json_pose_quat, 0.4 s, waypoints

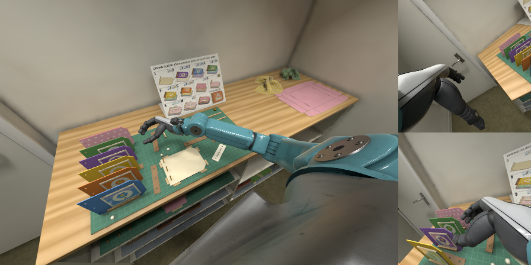R 543 -97 158, 14 89 -42, 99 -15 2, 42, tips 15 19 124, 21 75 126, 4 76 125. L 361 417 413, 0 0 -100, -100 0 0, 96, tips 15 12 123, 21 -106 124, 4 -106 125. Base. Head -37 47. Camera 122 -48 572, 54 -41 -73, -60 -80 0
{"right": {"position": [0.543, -0.097, 0.158], "rotation": [0.344, -0.636, -0.554, -0.412], "gripper": 0.042, "thumb": [0.015, 0.019, 0.124], "index": [0.021, 0.075, 0.126], "middle": [0.004, 0.076, 0.125]}, "left": {"position": [0.361, 0.417, 0.413], "rotation": [0.000, 0.707, -0.707, 0.000], "gripper": 0.096, "thumb": [0.015, 0.012, 0.123], "index": [0.021, -0.106, 0.124], "middle": [0.004, -0.106, 0.125]}, "base": [0.000, 0.000, 0.000], "head": [-0.644, 0.821]}

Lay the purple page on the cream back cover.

{"right": {"position": [0.551, -0.069, 0.121], "rotation": [0.344, -0.637, -0.554, -0.412], "gripper": 0.017, "thumb": [0.015, 0.031, 0.125], "index": [0.021, 0.061, 0.126], "middle": [0.004, 0.062, 0.126]}}
